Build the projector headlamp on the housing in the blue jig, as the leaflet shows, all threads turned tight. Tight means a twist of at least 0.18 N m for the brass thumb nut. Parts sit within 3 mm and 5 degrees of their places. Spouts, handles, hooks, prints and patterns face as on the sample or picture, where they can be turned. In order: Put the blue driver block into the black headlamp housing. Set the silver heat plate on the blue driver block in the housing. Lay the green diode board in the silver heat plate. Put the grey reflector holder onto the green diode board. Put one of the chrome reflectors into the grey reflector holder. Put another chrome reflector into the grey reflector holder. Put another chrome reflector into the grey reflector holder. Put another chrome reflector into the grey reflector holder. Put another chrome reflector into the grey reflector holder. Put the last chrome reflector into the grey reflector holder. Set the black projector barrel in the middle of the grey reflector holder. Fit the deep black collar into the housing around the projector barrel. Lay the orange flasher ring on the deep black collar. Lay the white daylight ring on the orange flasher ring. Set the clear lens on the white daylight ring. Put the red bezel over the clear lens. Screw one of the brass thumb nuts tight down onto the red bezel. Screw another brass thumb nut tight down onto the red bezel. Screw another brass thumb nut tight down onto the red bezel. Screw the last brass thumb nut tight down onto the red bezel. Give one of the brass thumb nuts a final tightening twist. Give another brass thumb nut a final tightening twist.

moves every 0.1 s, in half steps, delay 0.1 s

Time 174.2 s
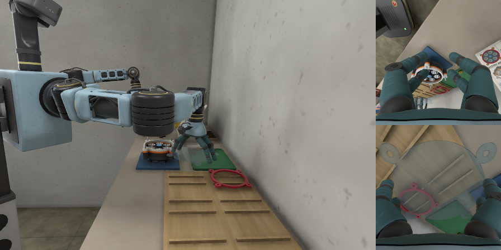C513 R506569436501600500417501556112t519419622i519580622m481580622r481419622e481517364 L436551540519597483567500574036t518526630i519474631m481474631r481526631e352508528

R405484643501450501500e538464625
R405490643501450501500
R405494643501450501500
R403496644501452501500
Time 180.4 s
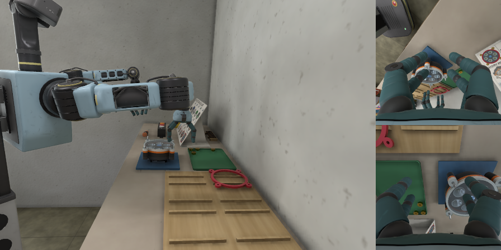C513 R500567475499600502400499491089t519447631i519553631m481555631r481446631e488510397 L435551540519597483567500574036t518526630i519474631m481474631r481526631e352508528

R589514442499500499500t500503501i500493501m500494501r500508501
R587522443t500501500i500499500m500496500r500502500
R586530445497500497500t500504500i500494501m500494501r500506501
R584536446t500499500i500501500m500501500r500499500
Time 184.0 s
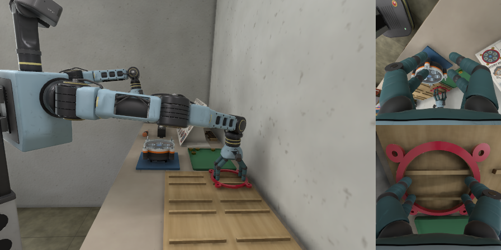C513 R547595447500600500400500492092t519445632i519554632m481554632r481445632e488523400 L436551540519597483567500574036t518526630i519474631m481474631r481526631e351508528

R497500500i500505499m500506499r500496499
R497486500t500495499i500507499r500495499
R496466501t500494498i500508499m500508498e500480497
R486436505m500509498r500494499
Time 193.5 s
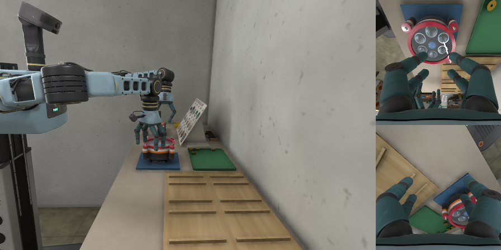C513 R464563441502600501427501568087t519448631i519552631m481552631r481448631e414507378 L476551497500597474600500500036t518526630i519474631m481474631r481526631e413508551

B505543415
B505542416
B505541418
B505540421
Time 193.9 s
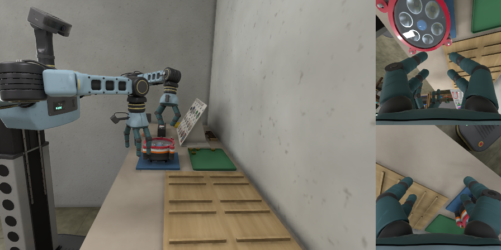C513 R455563429502600500444501583087t519448631i519552631m481552631r481448631e396507379 L479551482495597475598500478036t518526630i519474631m481474631r481526631e428508549

B504539423
B504537426
B504535430
B503533434
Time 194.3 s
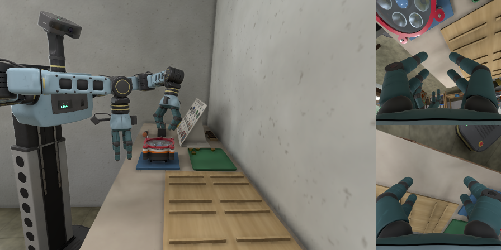C513 R444563419502600500464501593087t519448631i519552631m481552631r481448631e374507384 L479551465489597477590500456036t518526630i519474631m481474631r481526631e445508542

B503531438
B503529443
B502526449
B502523454
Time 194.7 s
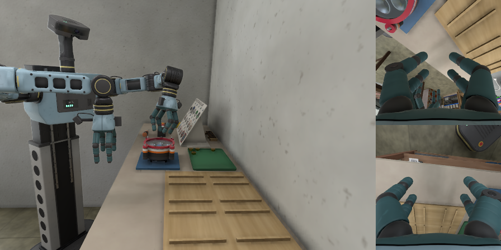C513 R432563413502600500485501599087t519448631i519552631m481552631r481448631e355507394 L476551450484597480579500438036t518526630i519474631m481474631r481526631e459508532

B502520459
B501517465
B501514472
B501511478
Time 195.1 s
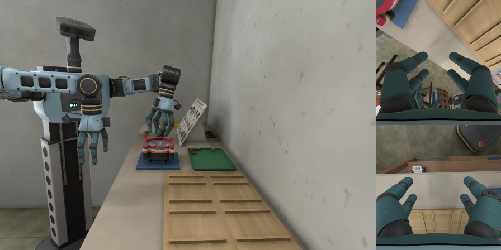C513 R424563411502600499496501600087t519448631i519552631m481552631r481448631e347507400 L473551442482597482571500430036t518526630i519474631m481474631r481526631e465508526

B500508485
B500505491
hold
hold
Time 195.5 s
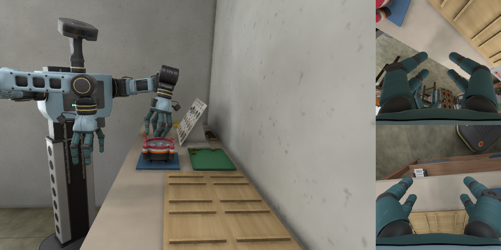C513 R422563410502600499500501600087t519448631i519552631m481552631r481448631e345507402 L471551440481597482568500427036t518526630i519474631m481474631r481526631e467508524

hold
L507504518501486499500t500502500i500499500m500499500r500502500
L519508540503472497500
L537516570504448496500
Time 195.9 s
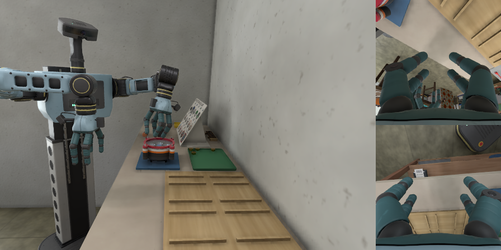C513 R422563410502600499500501600087t519448631i519552631m481552631r481448631e345507402 L472551440482597482571500429037t518527630i519473631m481473631r481526631e468508527

L551522593506430494500
L561526611507416496500
L566530623510406496500
L569532628511402497500
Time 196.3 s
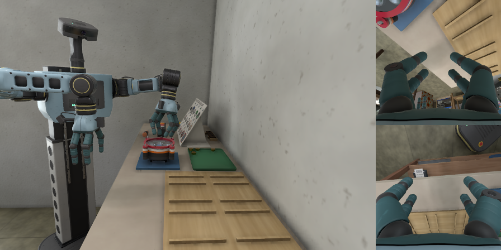C513 R422563410502600499500501600087t519448631i519552631m481552631r481448631e345507402 L479554452491598480589499455038t518528630i519473631m481473631r481528631e473508539

L573534630513398499500
L573534630513398502500
L573534630513398502500
L573538630513398504500
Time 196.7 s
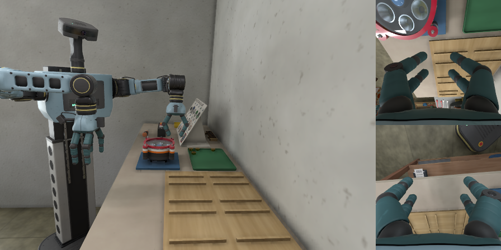C513 R422563410502600499500501600087t519448631i519552631m481552631r481448631e345507402 L492560475502599485599500514039t518528630i519473631m481473631r481528631e475510560

L573544627511400506500
L569556623511404506500e491514565
L566568617510408507500
L563580611510412507500
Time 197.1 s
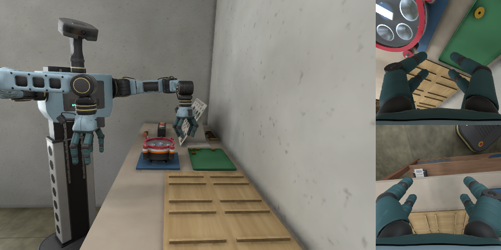C513 R422563410502600499500501600087t519448631i519552631m481552631r481448631e345507402 L502566493505600492581501559039t518528630i519473631m481473631r481528631e474512570

L561588606507416507500
L556588601507420507500
L551584593504428507500
L541570577503442506500
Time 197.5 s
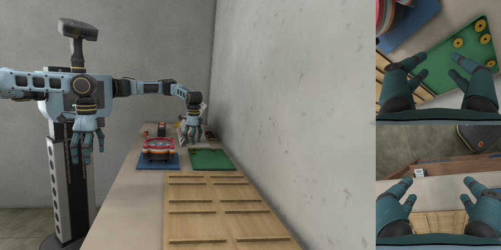C513 R422563410502600499500501600087t519448631i519552631m481552631r481448631e345507402 L513582512502600499540500592039t518528630i519473631m481473631r481528631e472517578

L530554557503456503500
L516532534501474501500
hold
hold
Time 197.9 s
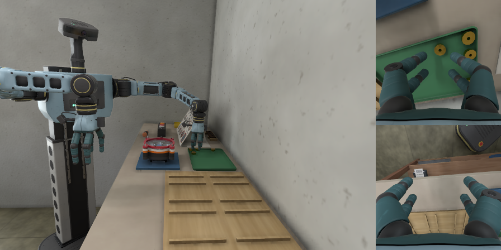C513 R422563410501600499500501600087t519448631i519552631m481552631r481448631e345507402 L518590521500600500518500598039t518528630i519473631m481473631r481528631e472519580

L499500501
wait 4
L496498499
L494498497
hold
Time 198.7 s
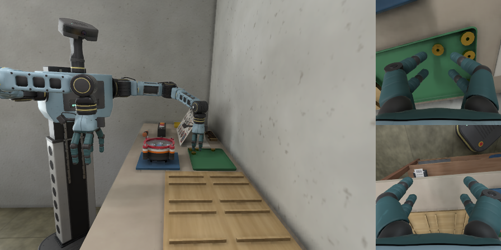C513 R422563410501600499500501600087t519448631i519552631m481552631r481448631e345507402 L519591521500600500517500599039t518528630i519473631m481473631r481528631e472519580

hold
L496498499
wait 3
L500514500
L501530501
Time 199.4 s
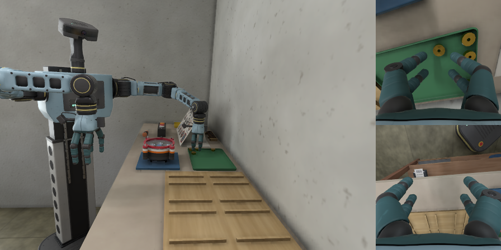C513 R422563410501600499500501600087t519448631i519552631m481552631r481448631e345507402 L518591520500600500517500599039t518528630i519473631m481473631r481528631e472519580

L501540501
L500540500t500495500i500506500m500505500r500495500
L499528501t500489500i500512500m500511500r500489500
L497514500
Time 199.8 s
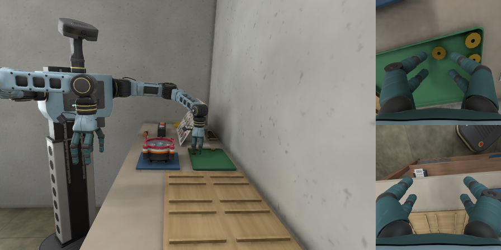C513 R422563410501600499500501600087t519448631i519552631m481552631r481448631e345507402 L519597520500600500517500599034t518525631i519475631m481475631r481526631e472521578

Lt500490500i500505500m500510500r500490500
Lt500502500i500499500m500504500r500496500
Lm500503500r500496500
Lt500496498i500510497m500504498r500496498
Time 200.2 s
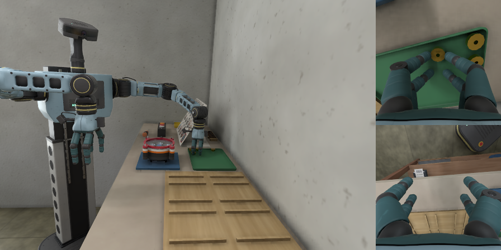C513 R422563410502600499500501600087t519448631i519552631m481552631r481448631e345507402 L519598520500600500517500599023t518518631i519479632m481485631r481516631e472521578

Lt500489497i500517494m500511495r500489495
L499496501t500485495i500522491m500517492r500484492
L497482500i500520492m500514494r500487494
L496462499t500490497i500517494m500505498r500495498
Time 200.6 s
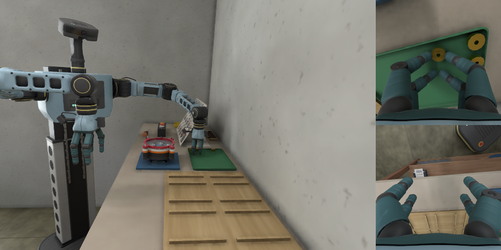C513 R422563410501600499500501600087t519448631i519552631m481552631r481448631e345507402 L519598520500600500517500599019t518518630i519482631m481493627r481507627e472521578

L489432494t500494498i500511496m500499501r500501501
L479408487500504500500t500495499i500509497m500497502r500503502
L457392470500512500500e497466506
L434388450500518500500t500493498i500512496m500501500r500499500
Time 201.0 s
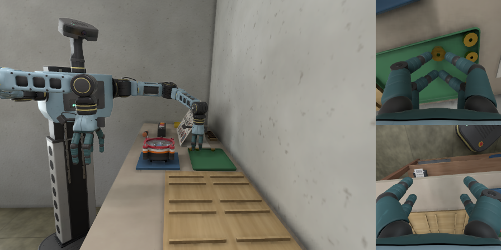C513 R422563410501600499500501600087t519448631i519552631m481552631r481448631e345507402 L518590520500600500517500598020t518518630i519482631m481493628r481508628e472519580

L415392435500524500500t500491497i500513495m500503498r500497498
L399402425500528500500t500490497i500515495m500505498r500495498
L388422416501532501500t500489496i500517494m500506497r500494497
L380446411501534501500t500488496i500519493m500507497r500493497
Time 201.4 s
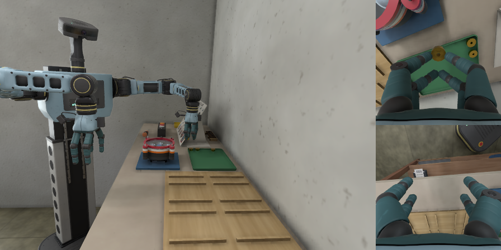C513 R422563410501600499500501600087t519448631i519552631m481552631r481448631e345506402 L506573511500600500529500596020t518518631i519482631m481494627r481507627e472514579

L373470406501536501500i500520492m500508496r500492496e514478439
L370488403500536500500
L369498402500538500500
L367504403499538501500
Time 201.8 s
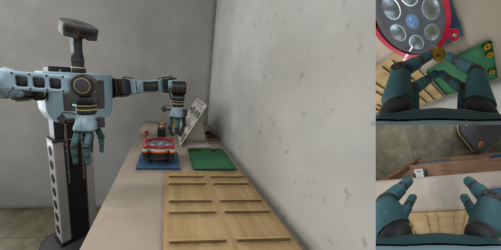C513 R422563410501600499500501600087t519448631i519552631m481552631r481448631e345507402 L488566496501600500546499589019t518518630i519483631m481494627r481506627e474511571

L371506405500536503500
L378508412500534503500
L399506428499528501500
L422504445499522501500
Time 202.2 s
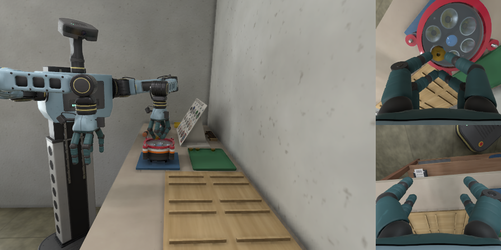C513 R422563410501600499500501600087t519448631i519552631m481552631r481448631e345507402 L466567479501600501564499577019t518518630i519483631m481494627r481506627e475509553

L451502467
Lt500490497i500517494m500504498r500495498
Lt500494498i500511496m500499500r500501500
Lt500495498i500509497m500497501r500503501
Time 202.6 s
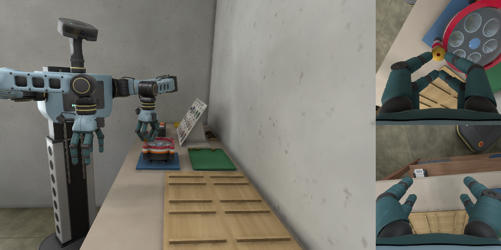C513 R422563410502600499500501600087t519448631i519552631m481552631r481448631e345507402 L459568473501600501570499572019t518518631i519483631m481494627r481507627e475509548

hold
hold
hold
hold
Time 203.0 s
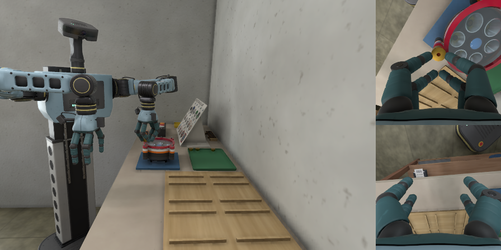C513 R422563410501600499500501600087t519448631i519552631m481552631r481448631e345507402 L458568473500600500570500572020t518518630i519482631m481492628r481509628e475509548

hold
L499500504
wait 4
L500504500
L500508500
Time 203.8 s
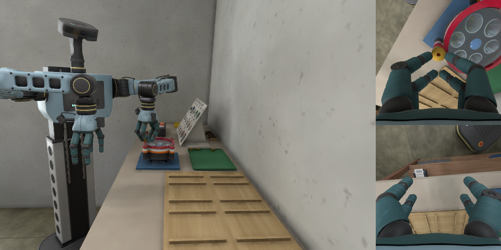C513 R422563410501600499500501600087t519448631i519552631m481552631r481448631e345507402 L458568474500600500570500572020t518518630i519482631m481492628r481509628e475509548

L500514500
L500516500
L499516501
L497516500500506500500
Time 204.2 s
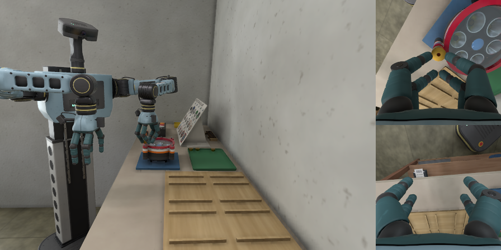C513 R422563410501600499500501600087t519448631i519552631m481552631r481448631e345507402 L459570473500600500570500572020t518518630i519482631m481492628r481509628e475510548

L492512497500538500500e499500490
L486506494500574500500
L479500493500612500500t500492498i500511496m500502499r500498499
L475500494500636500500t500491498i500513496m500503499r500496499
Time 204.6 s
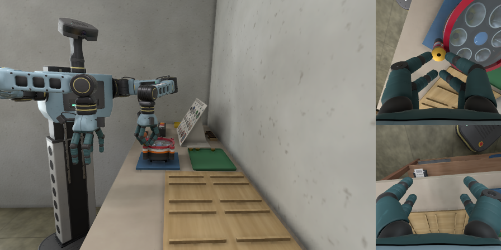C513 R422563410501600499500501600087t519448631i519552631m481552631r481448631e345507402 L457572472500600500589500546020t518519630i519483631m481492628r481509628e475510546

L472500500500650500500t500490497i500514495m500505498r500494498
L470500504500656500500t500488496i500516493m500506497r500494497
L472500511500660500500t500487496i500518493m500507497r500493497
L473500515500660500500t500487495i500519492m500508496r500493496e501504504
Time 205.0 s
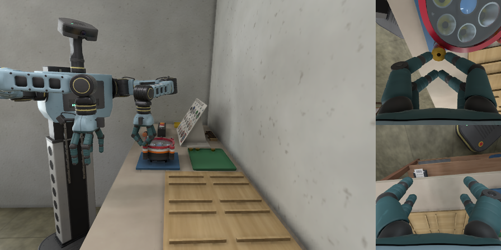C513 R422563410501600499500501600087t519448631i519552631m481552631r481448631e345507402 L453572472500600500594500465019t518518631i519483631m481494627r481506627e475512545

L478500521500660500500e501498510
L483500525500660500500
L488500528500660500500
L494500528500660500500
